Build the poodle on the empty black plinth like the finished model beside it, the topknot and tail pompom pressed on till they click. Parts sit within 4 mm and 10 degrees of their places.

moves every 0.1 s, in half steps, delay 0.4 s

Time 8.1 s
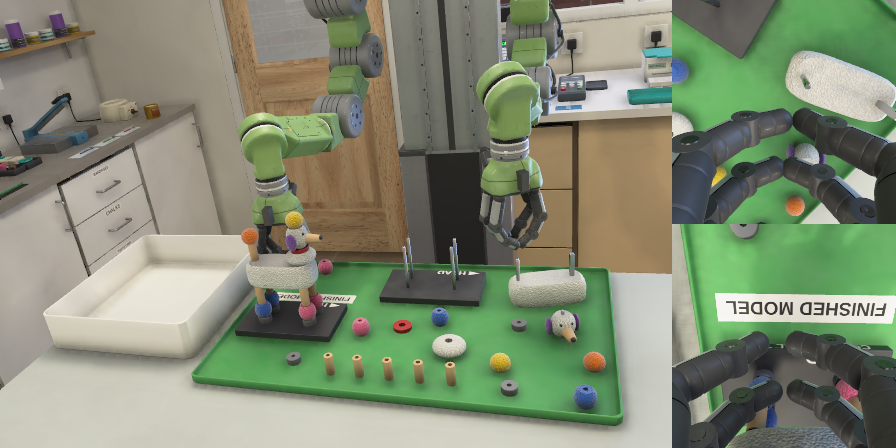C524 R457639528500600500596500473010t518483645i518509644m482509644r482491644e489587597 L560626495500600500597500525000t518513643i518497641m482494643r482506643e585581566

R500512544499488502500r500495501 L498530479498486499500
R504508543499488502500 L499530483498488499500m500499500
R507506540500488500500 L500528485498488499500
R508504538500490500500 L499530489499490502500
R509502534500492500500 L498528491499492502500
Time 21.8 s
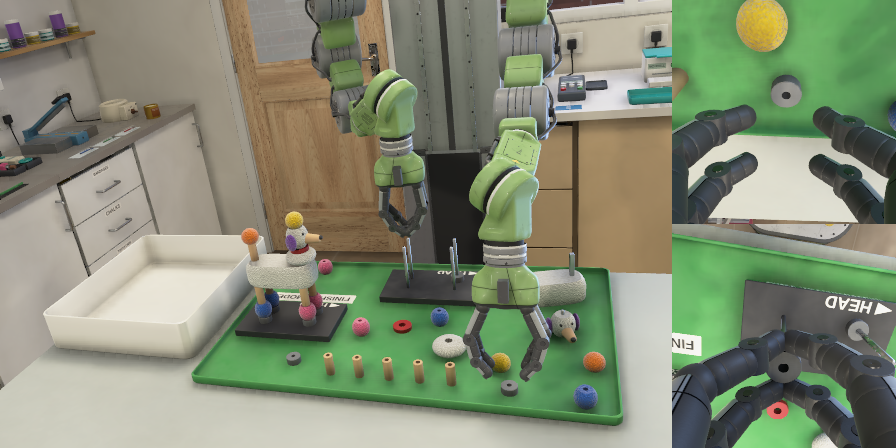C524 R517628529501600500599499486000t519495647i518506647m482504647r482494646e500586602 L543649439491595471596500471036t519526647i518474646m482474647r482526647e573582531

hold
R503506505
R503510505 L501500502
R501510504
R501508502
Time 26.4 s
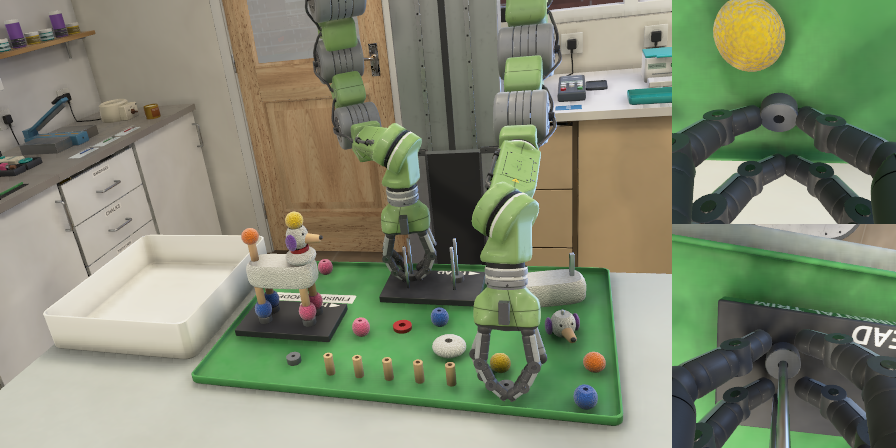C524 R517653530501600500599499486014t519485647i518515647m482515647r482485647e499596605 L543656438490594467595500470019t519514646i518479646m482496646r482507646e573584531

R486444454502502501500 L495428551500496500500i500509498r500493497
R478490425502504501500 L492432571500496500500t500493497i500511497m500509496r500491496
R471528414500512500500 L492444585500494500500t500492497i500513496m500511495r500489495
R466548417498520499500 L490456591502494501500t500491496i500515495m500513494r500487494
R458556423498520499500 L491462595502496499500t500490496i500516495m500514493r500486494
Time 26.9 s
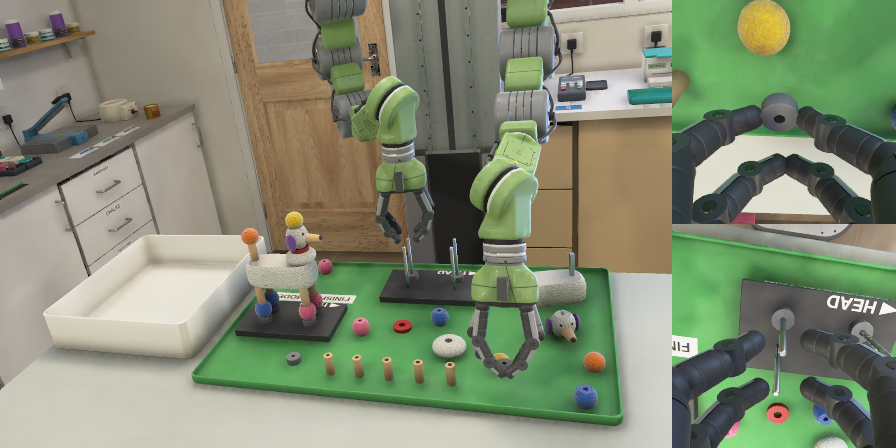C524 R517629528500600499599500485024t519480647i518520647m482520647r482480647e500588601 L543646441490594467596500471020t518515647i518479646m482496646r482507646e574585535

R452556430498516501500 L489466599502496499500t500488495i500518494m500515492r500484492
R445550438e484494447 L488472603502494501500e516514565
R441540447e481488453 L490476603502494501500e519512564
R441528460e480492463 L490480603502494501500e521506563
R445518473e480496475 L489484601e524504559
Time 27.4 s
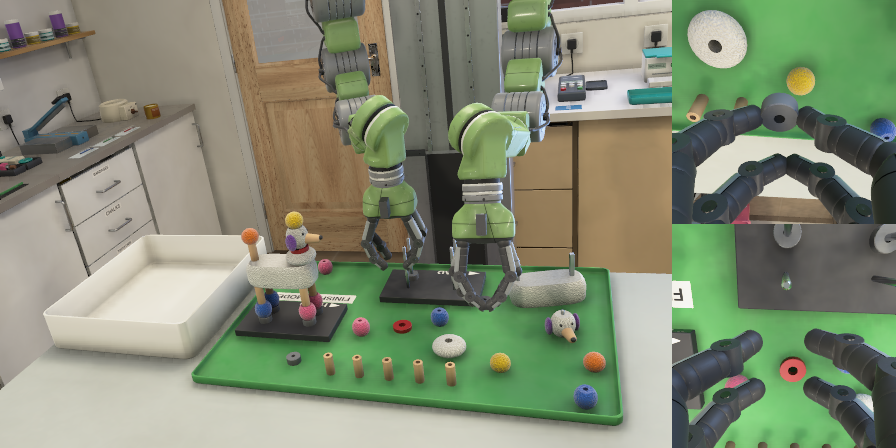C524 R509636506500600501596500474026t519479647i518521647m482521647r482478647e501588581 L540632464491594466597500475020t518514646i518479647m482496646r482508646e577589553

R456512487e483500487 L490490597502496499500e526502554
R470508497 L493494588502494499500e526500545
R483504501 L493498573502494501500
L494504561502496501500
L496512543500496500500
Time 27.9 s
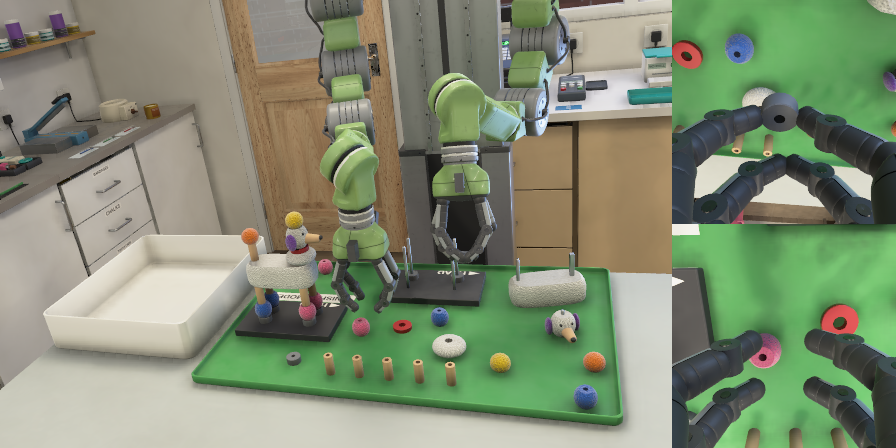C524 R495645493500600501595501470027t519479647i518521647m482521647r482478647e496586569 L537626488493594466598500480019t518514646i518479647m482496646r482507646e583592572

L498514527t500490496i500515495m500513494r500487494
L500508515502498501500t500494497i500510497m500508496r500492496
L499502504t500495498i500508497m500506497r500493497
Li500508498
Lm500507497
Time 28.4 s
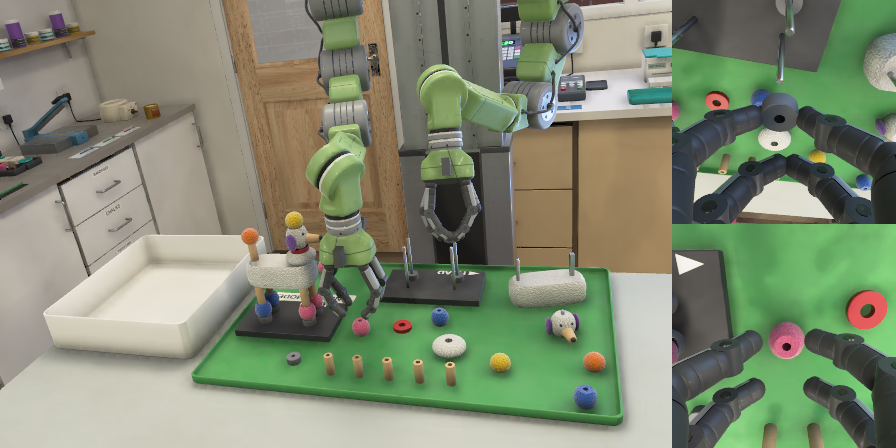C524 R489647492500600500595500470027t519479647i518521647m482521647r482478647e494586569 L535625508494594466599500484019t518514646i518479647m482496646r482507646e590592582

L501500502
L503504503
L503510503
L503510503
L501508502
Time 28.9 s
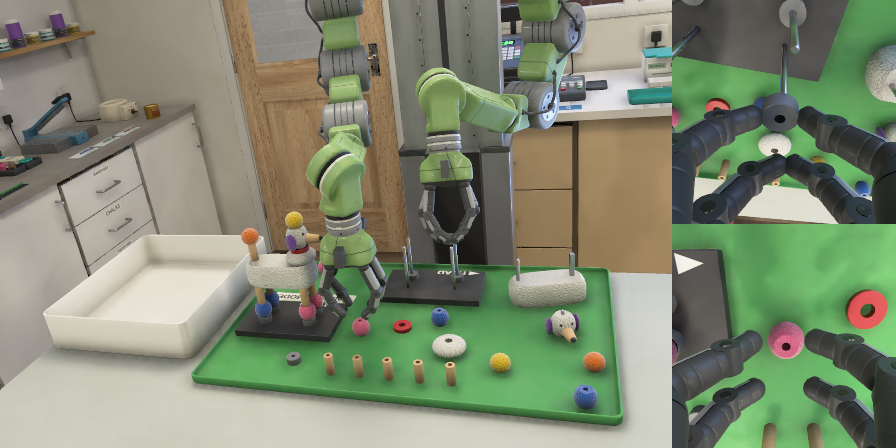C524 R489647492500600500595500470027t519479647i518521647m482521647r482478647e494586569 L535627510495594466599500486020t518515646i518479647m482496646r482508646e590592583

L499508502
L499510502
L501512502
L501516502
L499526502
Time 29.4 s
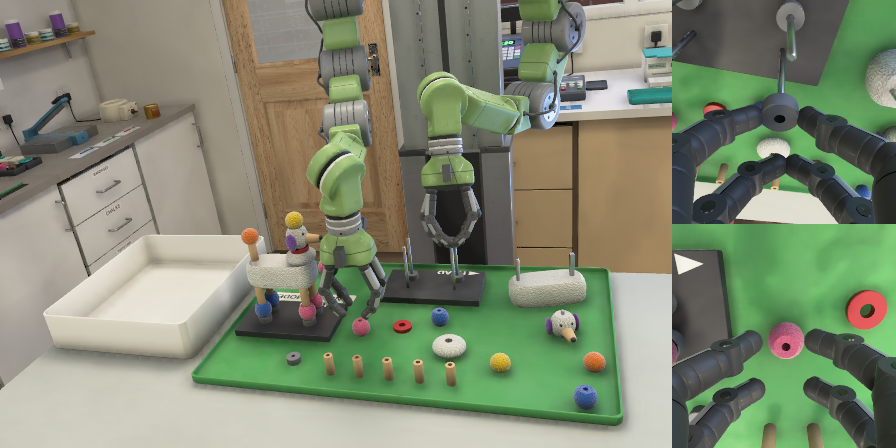C524 R489647492500600500595500470027t519479647i518521647m482521647r482478647e494586569 L536629510495594467599500486020t518515646i518479647m482496646r482508646e591593583

R501502502 L499540502
R503514503 L501556502
R503528503501502498500 L501564502
R501534502 L501562502t500494498i500509497r500492497
R499532502 L499550502t500493497i500511496m500510495r500490496
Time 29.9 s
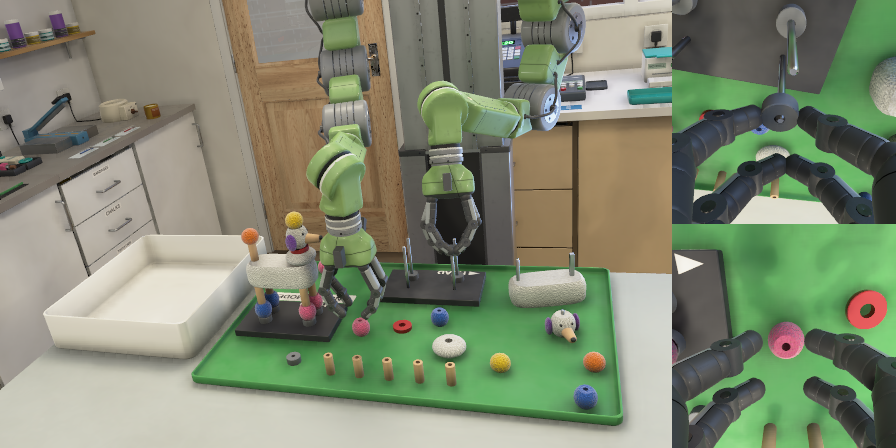C524 R489647492500600500595500470027t519479647i518521647m482521647r482478647e494586569 L535634510495594467599500486020t518515646i518479647m482496646r482508646e592594584

R501526502 L499532502t500491497i500513496m500511495r500489495
R501518502 L501516502t500493498i500511497m500510496r500491496
R501510502 L501506504t500494498i500508498m500507497r500493497
hold
hold
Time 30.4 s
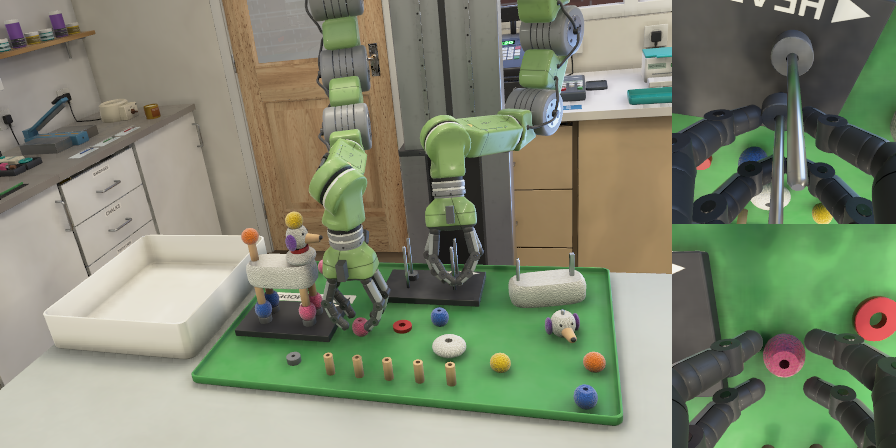C524 R490654492500600501595500469027t519479647i518521647m482521647r482478647e494588569 L535650510495594467599500486020t518515646i518479646m482496646r482508646e593597585

hold
Rt500505500i500494500m500495500r500505500 Lt500497499i500504499m500504499r500496499
Lt500501500i500501500m500501500r500499500
Rt500505500m500495500r500505500 Li500499500m500499500r500501500
Rt500505500i500494500m500495500r500506500 Lt500502500i500498500m500498500r500502500
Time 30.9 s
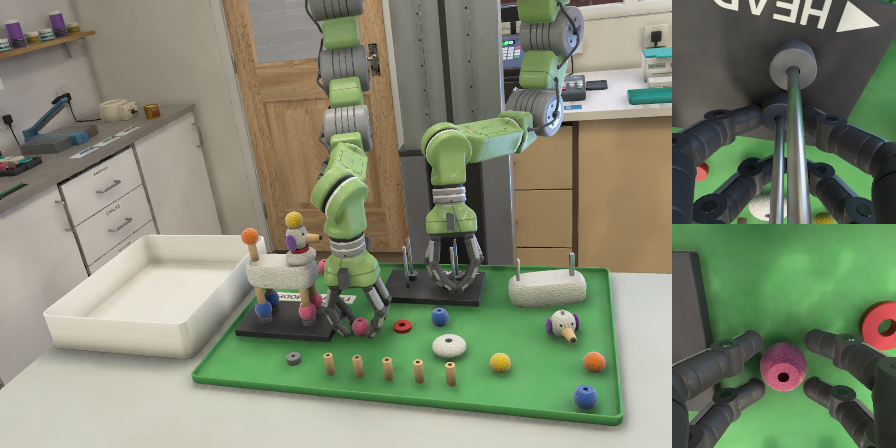C524 R490657492500600500595500469027t519479647i518521647m482521647r482478647e494588569 L535652510495594466599500486020t518515647i518479647m482496646r482508646e594598586

Rt500505500i500494500m500495500r500505500 Lt500502500i500498500
Rt500505500i500494500m500495500r500506500 Lt500503500i500497500m500497500r500503500
Rt499500500i500499500m500499500r500503500 Lt500508500i500492500m500487500r500513500
Rt500504498i500492497m500492497r500508497 Lt500506500i500494500m500483500r500513500
Rt500510496i500485493m500485493r500515493 Lt500503500i500497500
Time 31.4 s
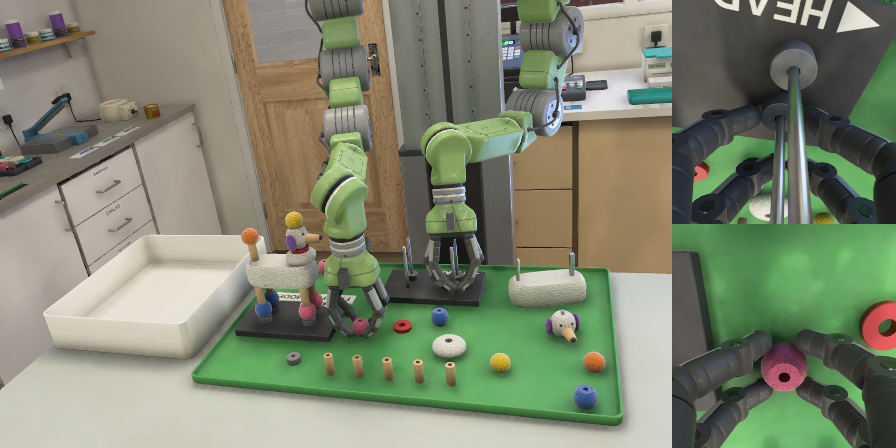C524 R490657492500600500595500469014t519485647i518515647m482516647r482484647e494589569 L535652510495594466599500486024t518517647i518477647m482494647r482509647e594598586

Rt500512495i500482492m500482492r500517492 Li500501500r500505500
Ri500484492m500485493
Rt499508496
Rm500487494 L500488500i500502500
Ri500486493r500516492 L500468500i500503500
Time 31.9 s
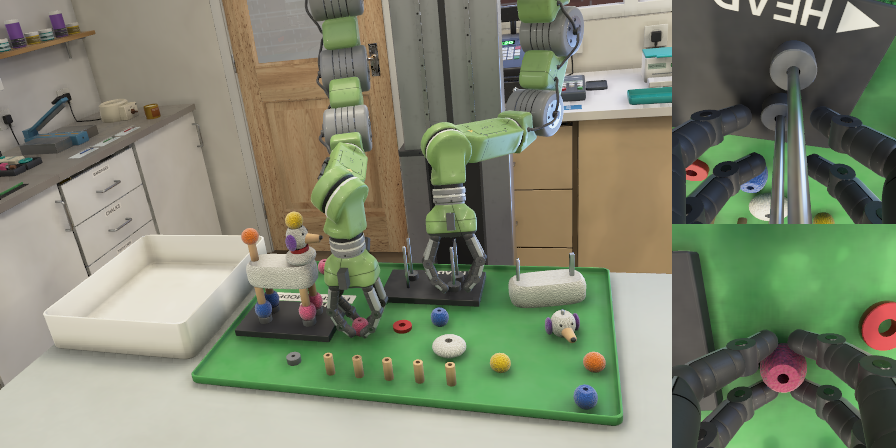C524 R490657492500600500595500469006t519489646i518511647m482511646r482488647e494589569 L535652510495594466599500486038t518524647i518471647m482480647r482522647e594598586

R501488502 L501444502i500504500
R501472502 L501424502
R505452506 L505414497502500499500
R514436510 L515414486507500496500
R533426516t499509495i500485492r500516492 L532430468514500496500
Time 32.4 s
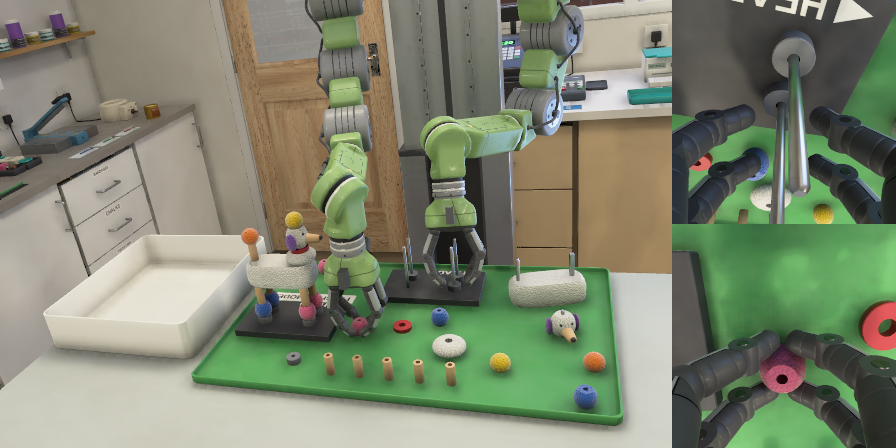C524 R490657492500600500595500469003t519490646i518509646m482509645r482489646e494588569 L535649510495594466599501486035t518524647i518473647m482476647r482524647e593597585

R553422526t499511495i500483492m500485493r500518491 L553456447518500497500
R569430533 L570478433520500497500
R580440538 L575488428520500497500
R588452543 L572496432518500495500e482488432
R591462544 L565502436516500496500
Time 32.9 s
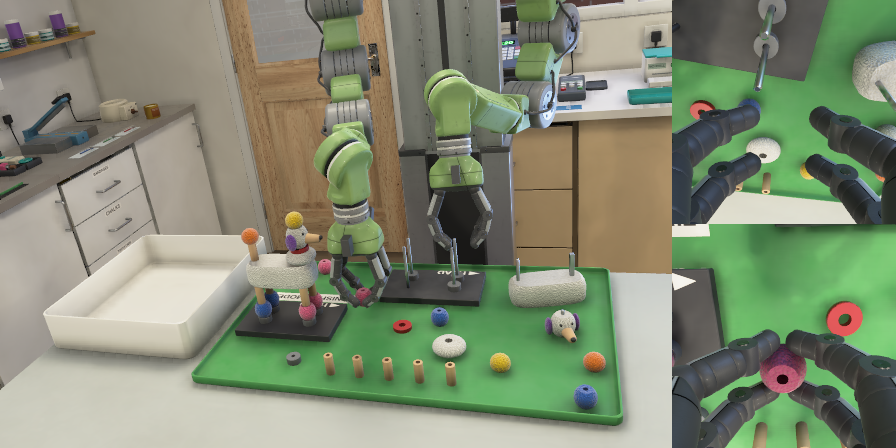C524 R495641495500600500595500469003t519490645i518509646m482509645r482489646e496586571 L540627505496596473599500485032t518524647i518476647m482476647r482524647e589592581

R589470543 L556506446514500496500
R586478542 L547510455514500496500
R576486539 L534516468511500497500
R563496533 L520520481507500498500
R547504524500500500500 L509516492504500499500
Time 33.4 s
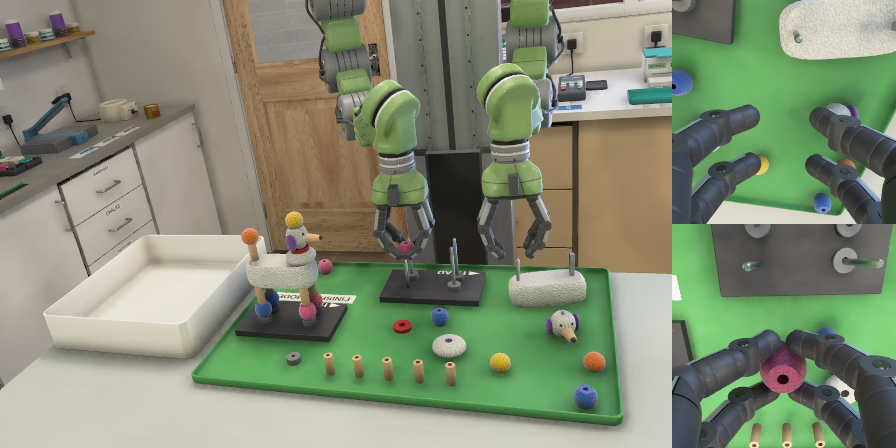C524 R517627505500600499595500469003t519491645i518509646m482509645r482489646e503584579 L560626487498600491599501485032t518524647i518476647m482476647r482524647e585587565

R528512517 L502506499
R514512510 L499500502
R504506507
hold
hold
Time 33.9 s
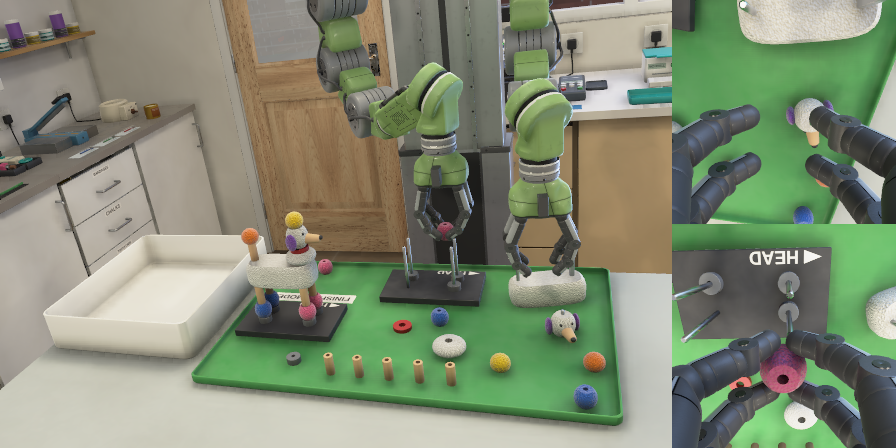C524 R534626514499600500595501469003t519491645i518509646m482509645r482489646e508584583 L567631481499600500599501485032t518524647i518476647m482476647r482524647e584585554

hold
hold
R500508500
R500514500
R499514502
R499508502
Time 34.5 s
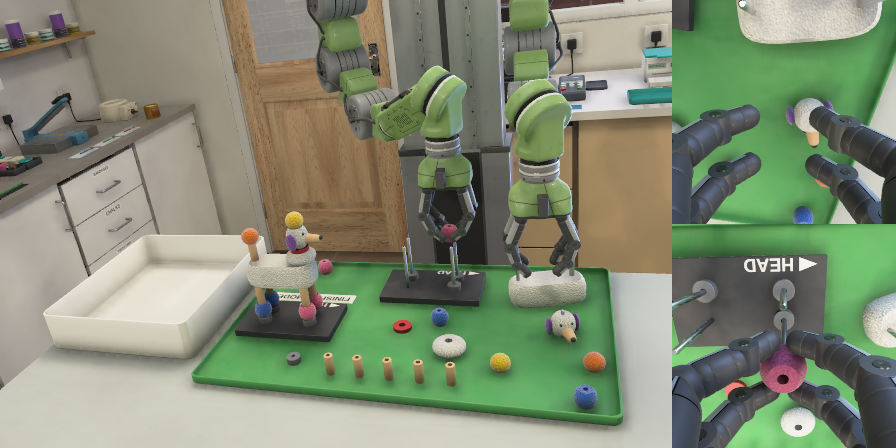C524 R535627514500600500595500469003t519491645i518509646m482509645r482489646e509586584 L567631481500600500599500485032t518524647i518476647m482476647r482524647e584585554

R499508502
R499510504
R499512504
R499516502
R499528502i501483491m501486493r501518491
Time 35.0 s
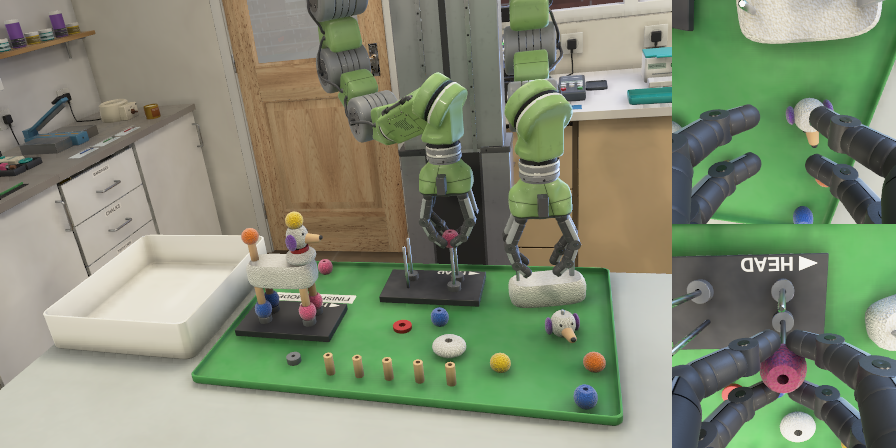C524 R536630514500600500595500469003t519491645i518509646m482509645r482489646e509587584 L567631481500600500599500485032t518524647i518476647m482476647r482524647e584585554

R499540502i501483491m501486493r501518491
R499554502i501483491m501486493r501518491
R499562502i501483492m501486494r501518492
R499550502
R499530502i501483492m501486494r501518492
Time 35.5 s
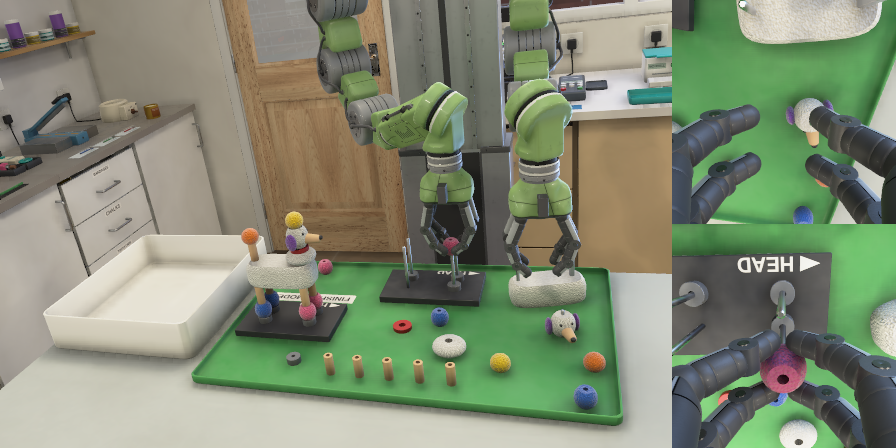C524 R536634514500600500595500469003t519491645i518509646m482509645r482489646e508589584 L567631481500600500599500485032t518524647i518476647m482476647r482524647e584585554

R499518504i501483492m501486494r501518491
R499512504i501483492m501485494r501518491
R499506502i501483491m501485493r501518491
Ri501483491m501485493r501518491
Ri501483491m501485493r501518491
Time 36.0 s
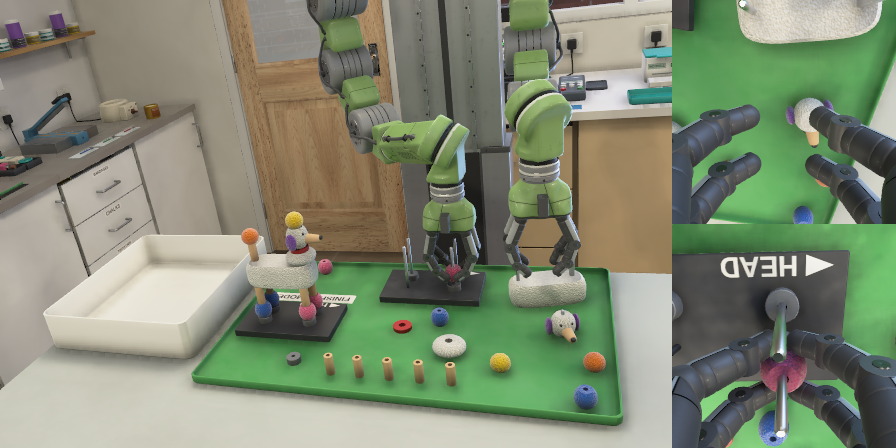C524 R536648514500600500595500469003t519491645i518509646m482510645r482489646e508594586 L567631481500600500599500485032t518524647i518476647m482476647r482524647e584585554

Ri501483491m501485493r501518491
Ri501483492m501485494r501518491
Ri501483492m501486494r501518491
Rt499505498i501491496m501493497r501509496
Rt500499500i500499500m500499500r500501500
Ri500501500m500501500r500499500
Rt500499500i500501500m500501500r500499500
Rt500498500i500502500m500502500r500498500
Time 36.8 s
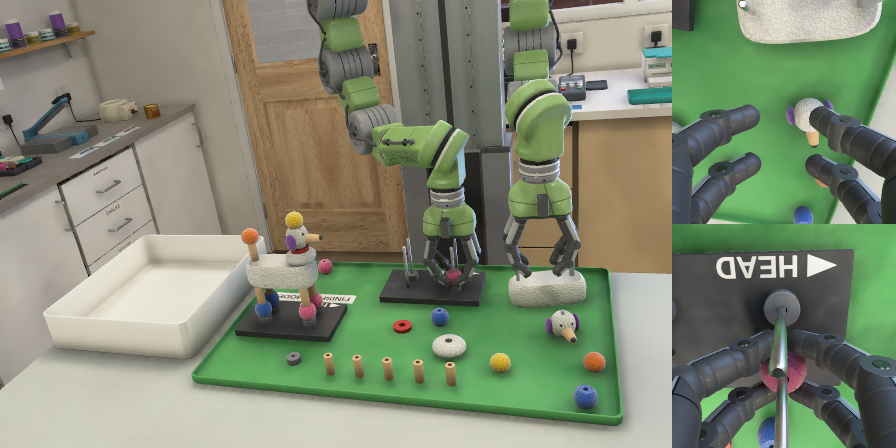C524 R535650514500600500595500469003t519491645i518509646m482510645r482489646e508595586 L567631481500600500599500485032t518524647i518476647m482476647r482524647e584585554

Rt500497500i500503500m500503500r500498500
Rt499492500i500508500m500508500r500493500
Rt499491501i500510500m500510501r500492500
Ri500508500m500508501
Rt500498500i500503500m500503500r500498500
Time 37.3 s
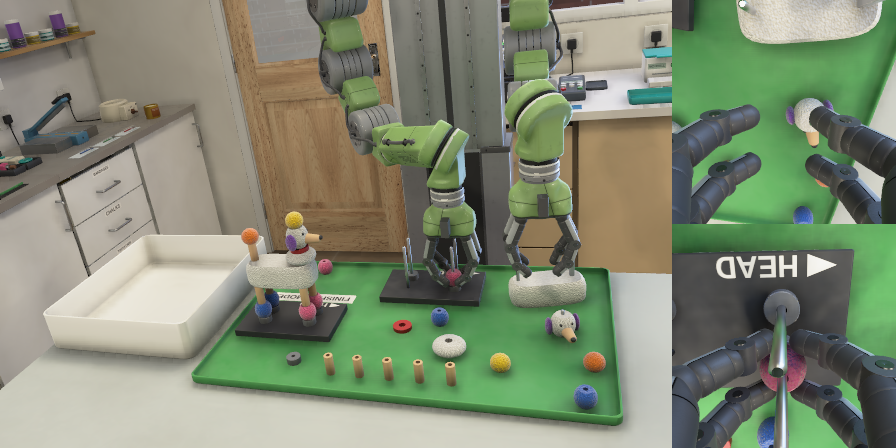C524 R536650514500600500595500469007t520489646i518512646m482511646r482487646e508595586 L567631481500600500599500485032t518524647i518476647m482476647r482524647e584585554

R499488504 L500492494498498499500t500497499i500504499m500504499r500497499
R499468504t500501500m500499500 L500482479494498498500t500492498i500511497m500510497r500490497
R499444502 L500480456490500499500t500497499i500504499m500504499r500496499
R499424502 L500488431489500503500t500501501i500499501m500499501r500501501
R493422489500506500500t500503500i500496500m500496500r500504500 L501500413489498503500t500503501
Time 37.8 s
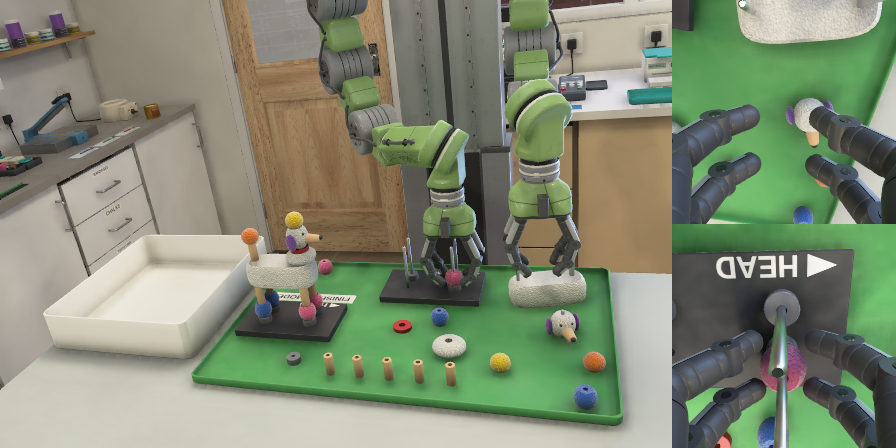C524 R535650514500600500595500469026t519479646i518521646m482521646r482479646e508595586 L567631480500600500599500485032t518524647i518476647m482476647r482524647e584585554

R481436467500518500500 L500508402487498502500i500497501m500497501
R461462447502526501500t500501500i500499500m500499500r500501500 L500516400485500502500
R446494436502526501500t500505499i500493498m500492498r500508498 L500522400485500502500
R432514434500526500500t500501500i500499500m500499500r500502500 L501530404485498502500
R424522440498524499500t500505498i500492497m500492497r500508497 L500538416485498502500
